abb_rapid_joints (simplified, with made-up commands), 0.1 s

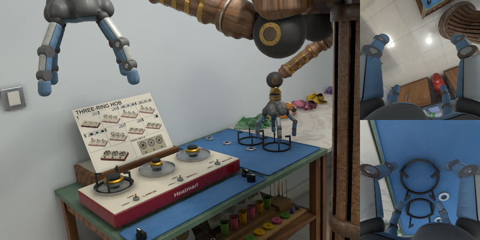R joints 101 92 -129 117 72 -54 -4, 351 -607 78, 0 0 -100, 91 42 0, 154, tips 0 -87 179, 87 0 179, 0 87 179, -87 0 179. L joints -6 112 72 116 -118 -96 -25, 359 624 581, 0 0 -100, 0 -100 0, 195, tips 0 110 179, 110 0 179, 0 -110 179, -110 0 179. Torso joints 446. Base. Camera -171 1145 661, 51 -82 -25, -86 -51 -10
T_ROB_R: MoveAbsJ [100.7,92.0,-129.4,116.6,71.7,-54.4,-3.9], v10, fine, tool0;
T_ROB_R: g_MoveTo 154.1;
T_ROB_R: Set_thumb [0.0,-86.8,179.3];
T_ROB_R: Set_index [86.7,0.2,179.0];
T_ROB_R: Set_middle [-0.2,86.9,179.2];
T_ROB_R: Set_ring [-87.2,0.3,179.0];
T_ROB_L: MoveAbsJ [-5.9,112.3,72.0,115.5,-117.8,-95.6,-24.6], v10, fine, tool0;
T_ROB_L: g_MoveTo 195.4;
T_ROB_L: Set_thumb [0.0,109.7,178.9];
T_ROB_L: Set_index [109.8,0.0,178.8];
T_ROB_L: Set_middle [0.0,-109.8,178.8];
T_ROB_L: Set_ring [-109.8,0.0,178.8];
Set_torso [446.0];
Set_base [0.0,0.0,0.0];

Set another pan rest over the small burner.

T_ROB_R: MoveAbsJ [99.8,90.8,-130.8,115.1,70.5,-53.2,-3.6], v150, fine, tool0;
T_ROB_R: g_MoveTo 142.0;
T_ROB_R: Set_thumb [0.0,-79.1,179.3];
T_ROB_R: Set_index [83.7,0.2,179.0];
T_ROB_R: Set_middle [-0.2,83.9,179.2];
T_ROB_R: Set_ring [-83.2,0.3,179.0];
T_ROB_L: MoveAbsJ [-5.9,112.6,71.7,115.2,-118.1,-95.9,-24.5], v20, fine, tool0;
Set_torso [441.8];
Set_base [0.0,0.1,0.0];
